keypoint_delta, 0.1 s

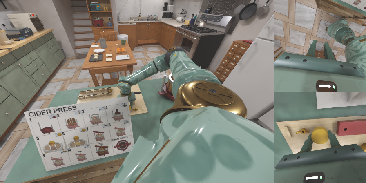R -71 550 439, -1 100 -1, -93 -1 -36, 50. L -419 239 -129, 0 100 -1, 96 0 28, 26. Base. Head -58 42. Camera 589, 0 67 74, 100 0 0

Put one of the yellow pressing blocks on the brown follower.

R517459497492501497511501504 L500500500
